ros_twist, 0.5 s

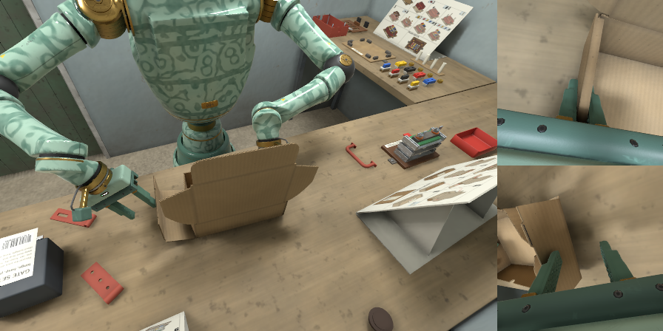R 474 -285 73, 14 44 -89, -10 -89 -45, 55. L 519 70 28, 56 -7 -82, -10 -99 1, 9. Base. Camera 880 -206 624, -59 31 -74, 40 91 6

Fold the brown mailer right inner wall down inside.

right_twist: {linear: {x: 0.025, y: 0.151, z: 0.027}, angular: {x: 0.32, y: -0.34, z: -0.18}}
right_gripper: {position: 0.056}
left_twist: {linear: {x: 0.000, y: 0.000, z: 0.000}, angular: {x: 0.00, y: 0.00, z: 0.00}}
left_gripper: {position: 0.007}
cmd_vel: {linear: {x: 0.000, y: 0.000}, angular: {z: 0.000}}
